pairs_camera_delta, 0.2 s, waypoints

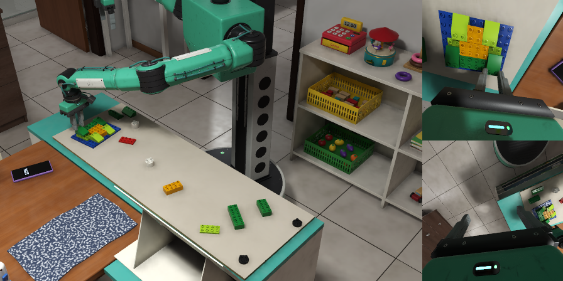R -451 -520 2238, 2 80 59, 51 50 -70, 110. L -532 -62 2050, 1 81 59, -57 48 -66, 24. Base. Camera 1224, -1 -81 -59

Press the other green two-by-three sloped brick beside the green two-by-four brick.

R: position x=+0 y=+0 z=+0 | L: position x=+0 y=+5 z=+6 rotation rx=-0.1 ry=-0.1 rz=+0.1 grip=-24
